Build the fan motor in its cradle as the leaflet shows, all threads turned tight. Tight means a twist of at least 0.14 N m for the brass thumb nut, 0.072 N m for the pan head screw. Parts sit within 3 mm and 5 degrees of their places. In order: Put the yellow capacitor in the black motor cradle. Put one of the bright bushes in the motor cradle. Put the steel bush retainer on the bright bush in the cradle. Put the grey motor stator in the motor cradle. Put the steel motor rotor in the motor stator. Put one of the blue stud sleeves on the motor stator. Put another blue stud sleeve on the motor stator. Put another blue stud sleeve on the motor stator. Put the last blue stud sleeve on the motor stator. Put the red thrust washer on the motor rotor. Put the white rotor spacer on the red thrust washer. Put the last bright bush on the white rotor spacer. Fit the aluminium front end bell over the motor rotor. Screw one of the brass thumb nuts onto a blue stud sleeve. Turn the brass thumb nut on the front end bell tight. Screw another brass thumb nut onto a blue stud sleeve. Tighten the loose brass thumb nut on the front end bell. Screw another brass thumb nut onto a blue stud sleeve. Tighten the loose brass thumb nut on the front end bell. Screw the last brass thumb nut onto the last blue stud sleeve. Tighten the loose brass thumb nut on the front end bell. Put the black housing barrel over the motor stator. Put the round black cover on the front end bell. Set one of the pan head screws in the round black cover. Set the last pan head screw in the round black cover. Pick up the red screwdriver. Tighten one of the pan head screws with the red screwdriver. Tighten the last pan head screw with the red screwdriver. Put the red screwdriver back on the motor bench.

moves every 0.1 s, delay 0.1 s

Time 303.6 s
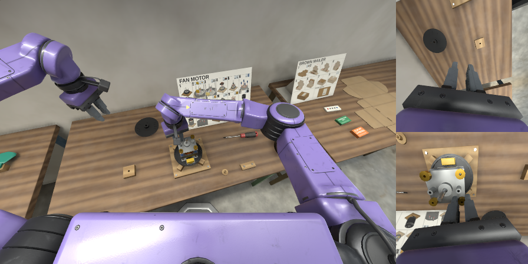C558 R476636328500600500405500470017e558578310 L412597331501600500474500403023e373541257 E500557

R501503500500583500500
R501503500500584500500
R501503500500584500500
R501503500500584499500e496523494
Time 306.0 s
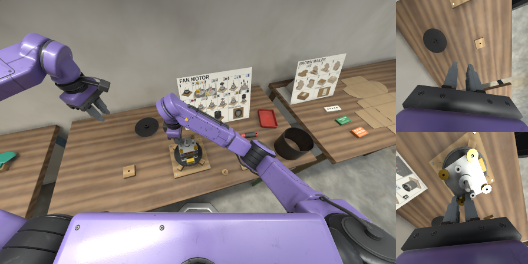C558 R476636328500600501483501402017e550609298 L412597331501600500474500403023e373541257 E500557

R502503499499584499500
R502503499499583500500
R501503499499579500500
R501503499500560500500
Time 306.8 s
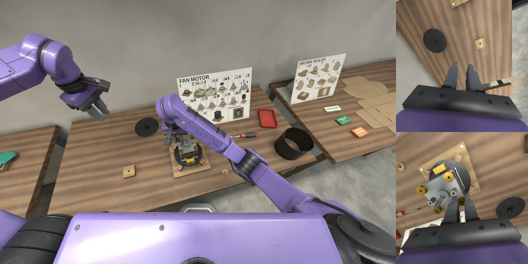C558 R476636328500600501400500498017e545615292 L412597331501600500474500403023e373541257 E500557

R501503499499501500500
hold
hold
R501503499499500500510
R501503499499500500506
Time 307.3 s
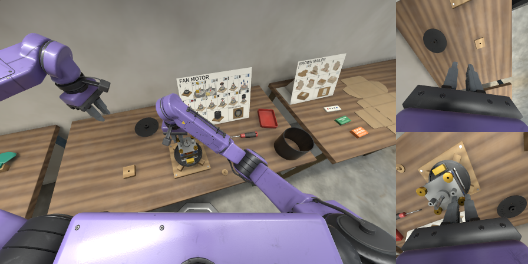C558 R476636328500600501400500500017e544615292 L412597331501600500474500403023e373541257 E500557

R501500500500497500500
R501489500500481500500
R500480500500461500500
R500480500500442500500
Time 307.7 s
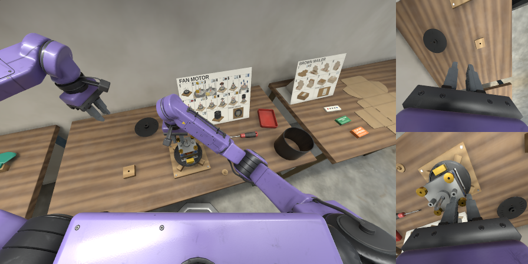C558 R476636328500600500400500496023e545615292 L412597331501600500474500403023e373541257 E500557

R500486500500430501500
R501494500500424501500e516477519
R500497500500421501500e517477518
R500499500500420501500
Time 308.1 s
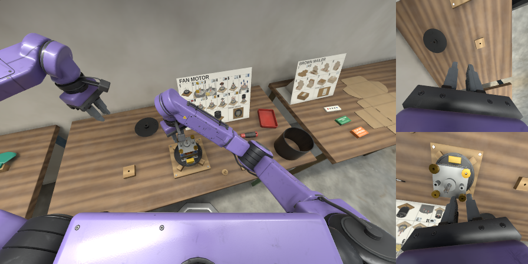C558 R476632328500600500423500436023e548608298 L412597331501600500474500403023e373541257 E500557

R500500500499420501500
R500500500499420500500
R500500500500420500500
R500499500500420501500
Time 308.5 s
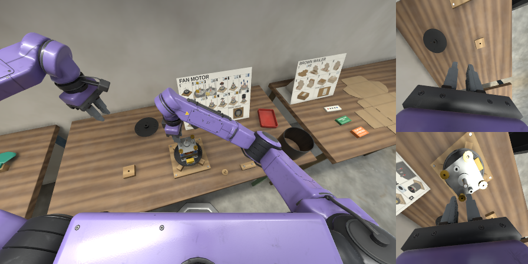C558 R476631328500600500497500400023e553601302 L412597331501600500474500403023e373541257 E500557

R500499500500420501500
R500499500500420501500
R501500500500420501500
R500500500500419501500e506480507
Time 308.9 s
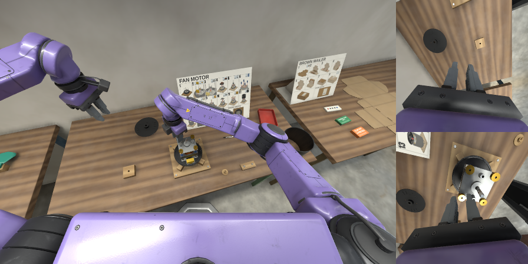C558 R476631328500600500573500432023e555594306 L412597331501600500474500403023e373541257 E500557

R500500500500419500500
R500500501500419500500
R500499501500420500500
R500499500500420501500e503480505
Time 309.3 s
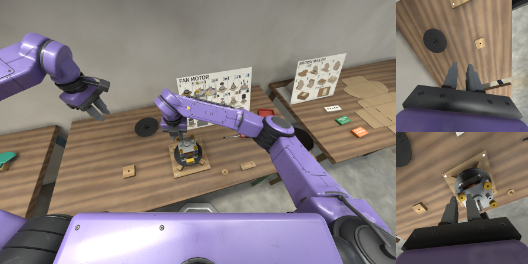C558 R476631328500600500599500510023e557588308 L412597331500600500474500403023e373541257 E500557

R500499500500420501500
R500500500500419501500
R500500500500419500500
R500500500500419500500e500481503
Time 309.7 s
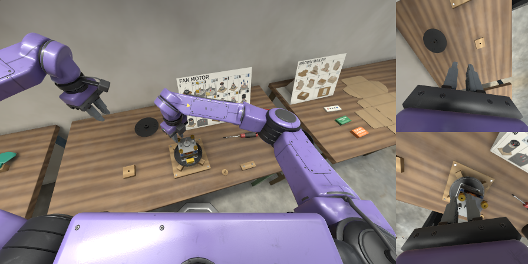C558 R476631328500600500558500581023e558581309 L412597331501600500474500403023e373541257 E500557

R500499500500420500500
R500500500500420501500
R500499500499420501500
R501500500499419500500e499483501
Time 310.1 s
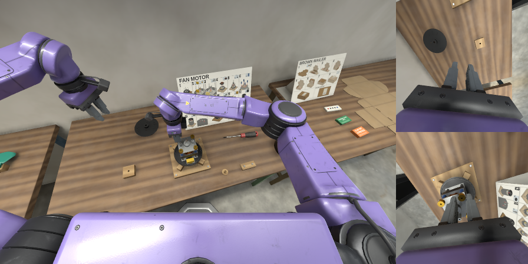C558 R476631328500600500478500597023e558575310 L412596331501600500474500403023e373540257 E500557

R500499500500419500500
R500500500500419500500
R500499500500419501500
R500500500500419500500
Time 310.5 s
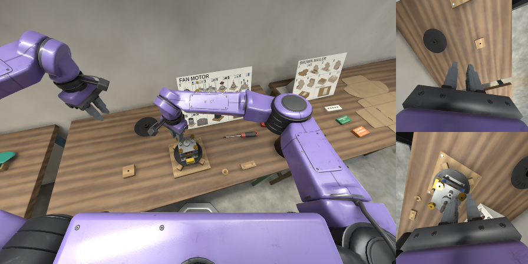C558 R476630328500600500412500548023e558569310 L412596331501600500474500403023e373540257 E500557

R500501500500420500500e498490500
R500510500500424500500
R500518500500431500500
R500518500500451500500
